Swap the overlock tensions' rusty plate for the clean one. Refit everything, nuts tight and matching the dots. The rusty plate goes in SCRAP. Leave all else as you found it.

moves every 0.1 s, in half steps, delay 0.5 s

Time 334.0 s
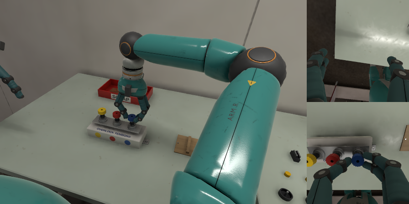C533 R488597367500600500599500487024t500478646i512519646m488518646e550534324 L387577365501600501599500485126t500575645i512426647m488426647e330536318

R500500500501384502500i500501501m500501501
R500500500500384500500e503512503
R500502500502384499500m500501500
R500500500503384500500
R500500500500384500500e503512503
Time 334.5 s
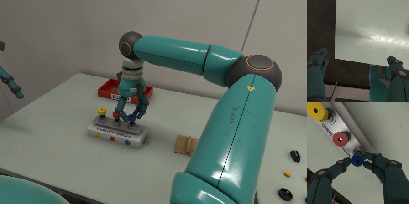C533 R488597367500600500559500581025t500477646i512520646m488520646e551539326 L386577365501600501599500485126t500575645i512426647m488426647e330536318

R500500500500384500500
R499500498500384500500
R500502500500384500500e501516504
R500500500501384502500
R500500500503384500500e501508502
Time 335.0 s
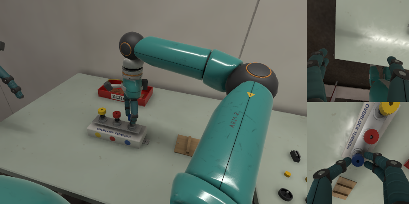C533 R489597367500600500456500590027t500477646i512521647m488521646e551543327 L386577365501600501599500485126t500575645i512426647m488426647e330536318

R500500500502384499500
R500498500502384499500
R500500500500384500500e500510503
R500500500500384500500
R500500500500384500500
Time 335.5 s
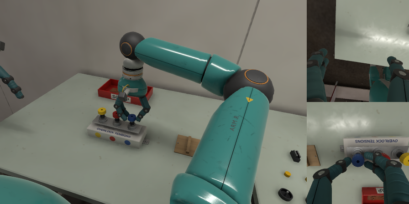C533 R488597367499600500400499502027t500477646i512521647m488521646e552547328 L386577365501600501599500485126t500575645i512426647m488426647e330536318

R500502500501384502500e498512504
R500500500503384500500
R500500500503384500500
R500502500500384500500e500512503
R500500500500392500500
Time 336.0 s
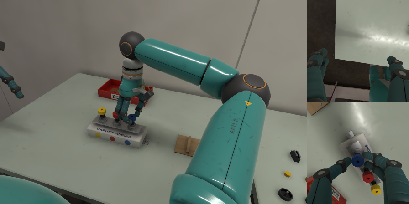C533 R488597367500600500443500418027t500477646i512521647m488521646e551550329 L387577365501600501599500485126t500575645i512426647m488426647e330536318

R500500500500432500500
R500500500500476500500
hold
hold
Rt500505500i500495500m500496501
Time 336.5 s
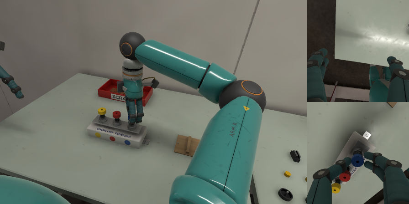C533 R488597367500600500547500412027t500477646i512521647m488521646e551553330 L387577365501600501599500485126t500575645i512426647m488426647e330536318

R500500500500506500500t500506500m500496501
R500500500500518500500t500503500i500495500m500495500
R502500499500536500500t500503498i500499499m500499499
R502500499500570500500t500506497i500497498m500497498e502490499
R500500500500600500500t500509496i500497498m500497498
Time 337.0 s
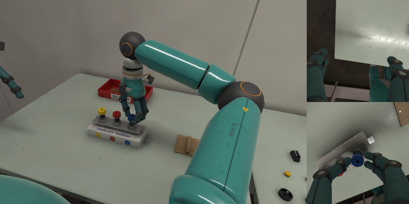C533 R488597367500600500571500430026t500478646i512520647m488521647e551554330 L386577365501600501599500485126t500575645i512426647m488426647e330536318

R500500500499612498500t500512496i500494498m500494498e502484496 Le502498499
R502500499497616500500t500513496i500493498m500494498
R502500499500616500500t500513496i500492498m500493498
R500500497500616500500i500492497e503486495
R500500497497616500500
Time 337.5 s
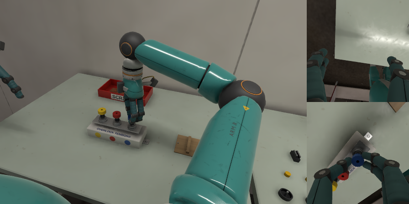C533 R488597367500600500528500404019t500480645i512516646m488517646e551553329 L386577365501600501599500485126t500575645i512426647m488426647e330535318

R499500498497616500500m500492497
R499500498500616500500e502488496
R499500498500616500500 Le500506503
R499500498498616501500e499484496
R499500498498616501500t500510496i500493498m500494498
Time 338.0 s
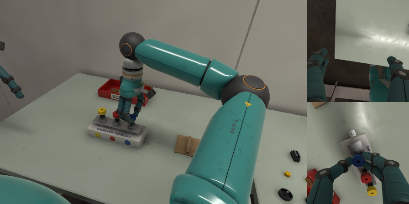C533 R489597367500600500427500431017t500482645i512516646m488516646e551549329 L386577365501600501599500485126t500575645i512426647m488426647e330535318

R500500500500616500500t500512496m500493498
R500500500500616500500t500508497i500495499m500496499e499484496
R500500500498616501500
R498500501498616501500i500494498m500495498
R498500501497618500500e495482497
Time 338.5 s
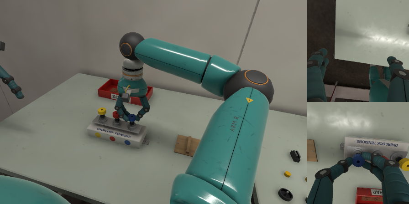C533 R489597367500600500403500522017t500482645i512516646m488516646e551547328 L387577365501600501599500485126t500575645i512426647m488426647e330536318

R500500500499618498500
R500500500500616500500
R501500502500616500500
R501500502500616500500e498482494
R501500502500616500500
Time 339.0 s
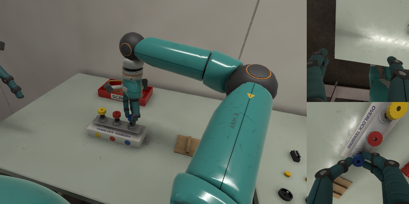C533 R488597367500600500475500597018t500481645i512516646m488516646e551543327 L387577365501600501599500485126t500575645i512426647m488426647e330536318

R501500502498616501500t500510496i500493498m500494498
R503500500498616501500t500511496e495480494
R502500499499618498500m500493498
R502500499499610498500t500513495i500492497
R502500499500566500500
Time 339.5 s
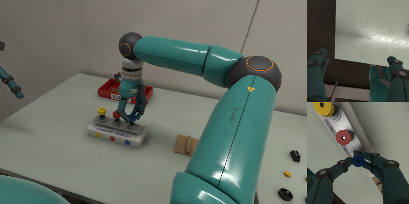C533 R488597367500600500575500567018t500481645i512516646m488516645e550539326 L386577365501600501599500485126t500575645i512426647m488426647e330536318

R502500499500524500500
hold
hold
R502500499500496500500t500509497i500494498m500495498
R502500499500492500500t500503499i500498499m500498499
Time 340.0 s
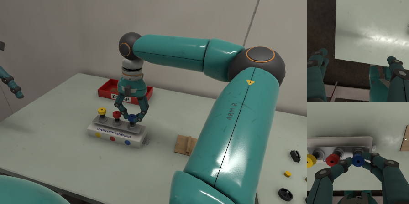C533 R488597367500600500596500471017t500481645i512516646m488516646e549534324 L386577365501600501599500485126t500575645i512426647m488426647e330536318

R502500499500480500500t500499500i500501500m500501500
R502500499500464500500t500498500i500502500m500502500
R500500500500432500500t500498500i500503500m500503500e503504500
R500500500500400500500
R500500500500386500500m500502500
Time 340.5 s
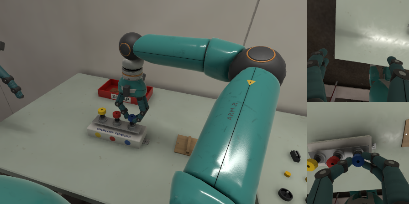C533 R488597367500600500595500468018t500481645i512516646m488516645e549534324 L386577365501600501599500485126t500575645i512426647m488426647e330536318

R500500500500384500500m500501500
R500500500501384502500i500501500e504516505
R500500500503384500500i500502501m500501501
R500500500502384499500e501512504
R500500500500384500500m500501501
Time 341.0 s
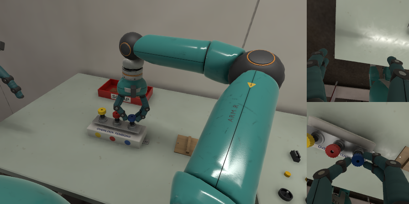C533 R488597367500600500592500538024t500478646i512519646m488519646e550537325 L386577365501600501599500485126t500575645i512426647m488426647e330536318

R500500500500384500500i500501500m500501500
R500500500501384502500e501514504
R500500500500384500500m500501500
R500500500502384499500e500508503
R500500500501384502500
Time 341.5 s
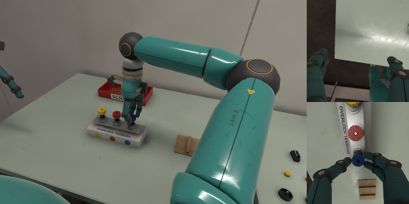C533 R488597367500600500519500598026t500478646i512521647m488520646e551540326 L386577365501600501599500485126t500575645i512426647m488426647e330536318

R500500500500384500500
R500500500500384500500e498510504
R498500501501384502500
R500500500503384500500
R500500500502384499500
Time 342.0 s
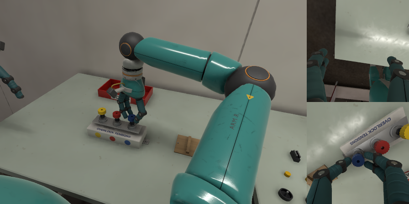C533 R488597367500600500415500553026t500478646i512521647m488521646e552545327 L386577365501600501599500485126t500575645i512426647m488426647e330536318

R500500500500384500500e500510503
R500500500500384500500
R500502500503384500500
R500502500501384502500e501510502
R500500500500384500500
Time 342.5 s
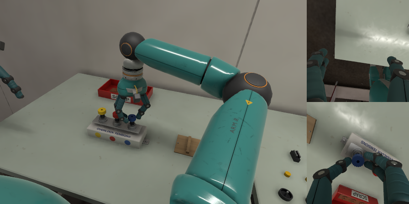C533 R488597367500600500414500449026t500478646i512521647m488521646e551549329 L387577365501600501599500485126t500575645i512426647m488426647e330536318

R500500500502384499500
R499500498502384499500e500512503
R499498498500392500500
R500500500500432500500
R500502500501476502500
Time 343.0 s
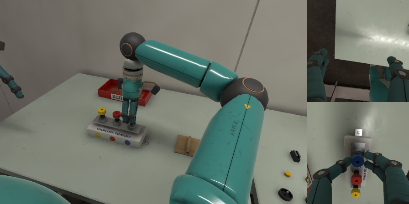C533 R489597367500600500494500400027t500478646i512521647m488521646e552552329 L387577365501600501599500485126t500575645i512426647m488426647e330536318

R500500500
R500500500500500500500
Ri500496500m500496500
R500500500500502500500i500495500
R500500500500506500500i500495500m500495500
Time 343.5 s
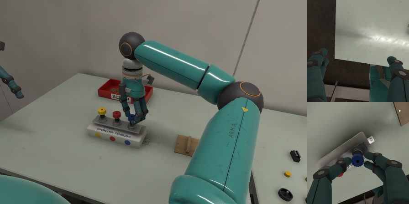C533 R488597367500600500571500430027t500477646i512521647m488521646e551554330 L386577365501600501599500485126t500575645i512426647m488426647e330536318

R502500499500518500500t500503499i500499499m500499499
R500500500500536500500t500511497i500494498m500495498e502490499
R500500500500570500500t500519492i500488495m500488495
R501498502499600498500t500523490i500485494m500485494
R502498499497612500500e502488496
R502498499498616501500t500521491i500484494m500485495
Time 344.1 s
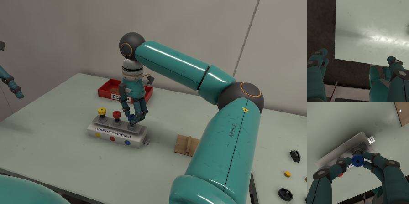C533 R488597367500600500570500429023t500477646i512517647m488518646e551555330 L386577365501600501599500485126t500575645i512426647m488426647e330536318

R502498499500618500500
R502498499499616498500m500486495e503486495
R502498499499616498500i500485494
R500498497499616498500t500520492m500487495
R500498497498616501500t500519492i500486494e499482496
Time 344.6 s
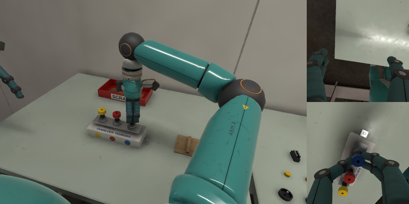C533 R488597367500600500496500400016t500482644i512515646m488515645e551552329 L386577365501600501599500485126t500575645i512426647m488426647e330536318

R500498497498616501500t500518492
R500498497500616500500t500518493i500487495m500488496
R499498498500616500500t500517493
R499498498499618498500e500482494
R499498498497616500500m500489495
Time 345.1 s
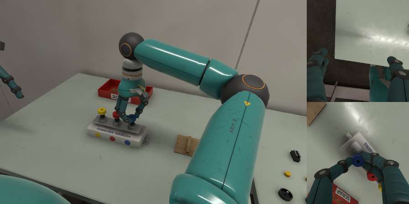C533 R488597367501600500414500448016t500482645i512515646m488515646e551549329 L386577365501600501599500485126t500575645i512426647m488426647e330536318

R500498500498616501500t500516493i500488495
R500498500500616500500e502484493
R500498500500616500500m500489496
R500498500500616500500
R500498500500616500500e496482495
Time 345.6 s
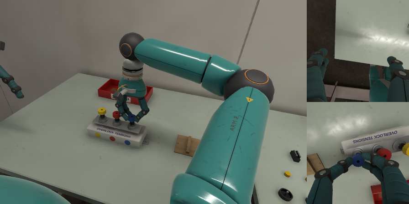C533 R489597367501600500421500562017t500482645i512515646m488515646e551544327 L387577365501600501599500485126t500575645i512426647m488426647e330536318

R500498500498616501500
R500498500498618501500
R500498500499618498500e495478494
R500498500499616498500
R501498502500610500500
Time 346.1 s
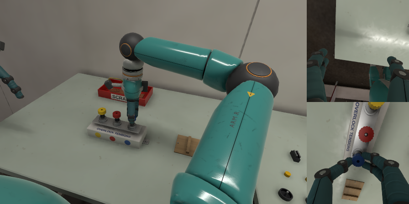C533 R488597367500600500507500600017t500481645i512515646m488515645e551542326 L386577365501600501599500485126t500575645i512426647m488426647e330536318

R501498502500586500500
R500500500500482500500
hold
hold
hold
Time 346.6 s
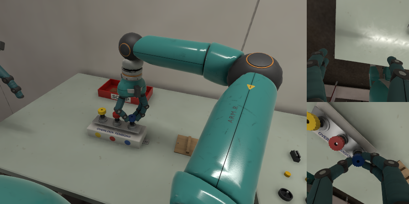C533 R488597367500600500595500530017t500482645i512515646m488515646e550536325 L386577365501600501599500485126t500575645i512426647m488426647e330536318

hold
R500500500500498500500t500513495i500490496m500491496
Rt500504499i500497499m500497499
R500498500500498500500t500499500i500501500m500501500
R500496500t500498500i500502500m500502500
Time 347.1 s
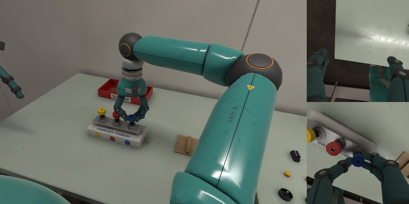C533 R488597367500600500596500528016t500482645i512515646m488515646e550537325 L386577365501600501599500485126t500575645i512426647m488426647e330536318

R500494500t500497500i500503500m500503500
R500488500t500496500i500504500m500504500e499488496
R500474500t500492500i500510500m500511500
R500458500t500494500
R499440496
R498428491t500498500
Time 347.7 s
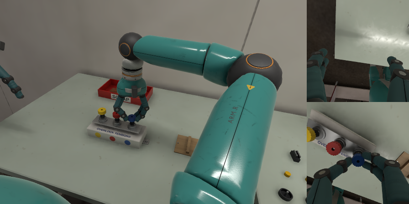C533 R488597367500600500596500529021t500479645i512517646m488517646e550537325 L387577365501600501599500485126t500575645i512426647m488426647e330536318

R492424470
R486426451m500500501e499462477
R487444448e502466477
R489468457e503476482
R493488474e501490492
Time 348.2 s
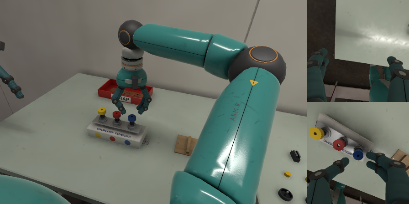C533 R488586366500600500596500529038t500472645i512527646m488528646e549531323 L386577365501600501599500485126t500575645i512426647m488426647e330536318

R498498491
hold
hold
hold
hold
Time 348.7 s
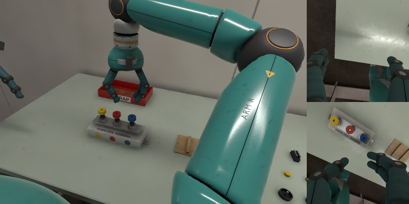C533 R485571356500600501596500529040t500471645i512528646m488528647e549524319 L386577365501600501599500485126t500575645i512426647m488426647e330536318

hold
hold
hold
hold
hold
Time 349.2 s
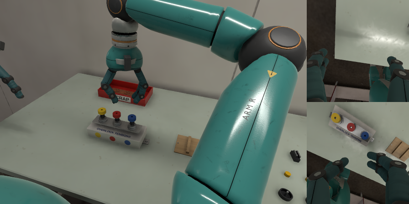C533 R485571355500600500596500529040t500471645i512528646m488528647e549524318 L386577365501600501599500485126t500575645i512426647m488426647e330536318

hold
hold
hold
hold
hold
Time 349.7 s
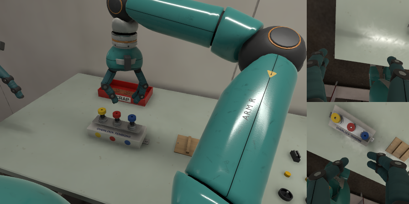C533 R485571355500600500596500529040t500471645i512528646m488528647e549524318 L386577365501600501599500485126t500575645i512426647m488426647e330536318

done
